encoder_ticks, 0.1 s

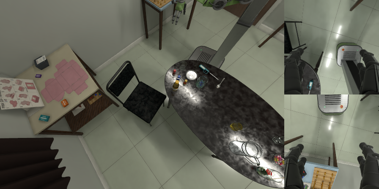R joints -24 -15 96 38 106 163 40, 459 -29 289, 0 0 -100, 0 100 0, 126, tips 18 -74 147, 18 74 147, -18 74 147, -18 -74 147. L joints 23 -36 95 56 65 -154 132, 408 337 238, 0 0 -100, 0 -100 0, 126, tips 18 74 147, 18 -74 147, -18 -74 147, -18 74 147. Torso joints 780. Base. Camera -39 1359 1092, 30 -21 -93, -80 -59 -13
1775,1873,3135,2478,3256,3908,2505,126,18,-74,147,18,74,147,-18,74,147,-18,-74,147,2312,1638,3128,2686,2788,298,3549,126,18,74,147,18,-74,147,-18,-74,147,-18,74,147,780,0,0,2048

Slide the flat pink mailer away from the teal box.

1774,1875,3133,2477,3256,3908,2506,126,18,-74,147,18,74,147,-18,74,147,-18,-74,147,2312,1641,3127,2684,2788,298,3548,126,18,74,147,18,-74,147,-18,-74,147,-18,74,147,780,40,1,2082
